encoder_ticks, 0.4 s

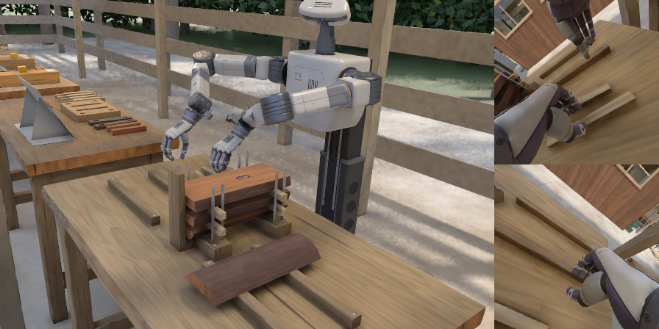R joints 92 59 -113 116 -140 54 -98, 550 -242 98, 5 5 -100, 100 -5 5, 27, tips 15 26 125, 21 68 125, 4 68 125, -12 68 122, -27 71 109. L joints 83 -10 -113 101 -140 90 -55, 412 -156 54, 9 -5 -99, -100 -4 -9, 27, tips 15 -26 124, 21 -68 126, 4 -68 125, -13 -68 122, -28 -71 109. Torso joints 756. Base. Camera 1320 1205 688, -57 -74 -35, -80 60 3
3096,2721,763,3370,452,2668,934,27,15,26,125,21,68,125,4,68,125,-12,68,122,-27,71,109,2994,1930,764,3199,461,3075,1422,27,15,-26,124,21,-68,126,4,-68,125,-13,-68,122,-28,-71,109,756,0,0,2048

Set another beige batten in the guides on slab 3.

3096,2721,763,3370,451,2668,935,27,15,26,125,21,68,125,4,68,126,-12,68,122,-28,70,109,2914,1942,778,3170,388,3091,1384,27,15,-26,124,21,-68,125,3,-68,125,-13,-68,122,-28,-71,109,756,0,0,2048
